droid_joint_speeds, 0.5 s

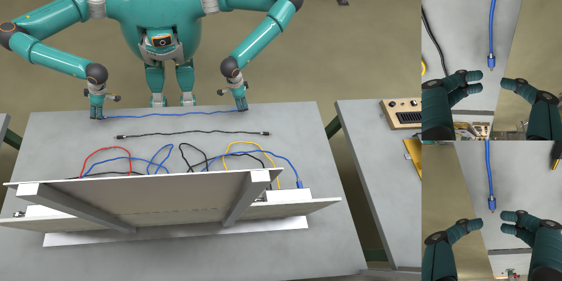R joints 100 70 -80 120 86 -98 72, 427 -264 58, 1 -34 -94, 100 0 1, 27, tips 0 -22 130, 12 21 131, -12 22 131. L joints 126 82 -118 121 89 -80 60, 416 352 61, 0 34 -94, -100 0 0, 27, tips 0 22 130, 12 -22 131, -12 -22 131. Torso joints 437. Base. Camera 1010 143 931, -43 6 -90, 7 100 3

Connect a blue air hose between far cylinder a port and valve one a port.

[-0.03, -0.02, -0.01, -0.01, -0.04, 0.02, 0.01, 0.79, 0.000, 0.000, 0.000, 0.000, 0.000, 0.000, 0.000, 0.000, 0.000, -0.05, -0.03, 0.00, -0.02, -0.02, 0.03, 0.05, 0.79, 0.000, 0.000, 0.000, 0.000, 0.000, 0.000, 0.000, 0.000, 0.000, 0.000, 0.000, 0.000, 0.000]
